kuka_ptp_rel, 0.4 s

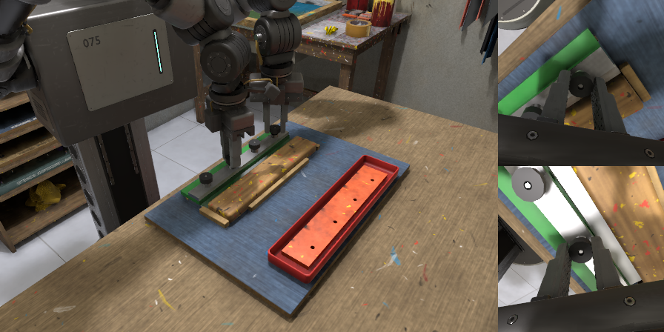R joints 132 -13 -120 106 -41 30 -47, 403 59 63, 0 0 -100, 98 -22 0, 23. L joints 124 31 -112 138 -67 17 151, 381 207 63, 0 0 -100, 68 73 0, 24. Torso joints 558. Camera 904 -339 507, -60 54 -59, 67 74 -2

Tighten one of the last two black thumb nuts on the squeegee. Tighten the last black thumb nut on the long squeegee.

R: PTP_REL {A1 -4.15, A2 1.83, A3 4.98, A4 -0.69, A5 -7.87, A6 -1.55, A7 45.99}
R: GRIP(0.0)
L: PTP_REL {A1 -0.86, A2 0.23, A3 1.13, A4 0.01, A5 -1.04, A6 -0.04, A7 -48.20}
L: GRIP(0.0)
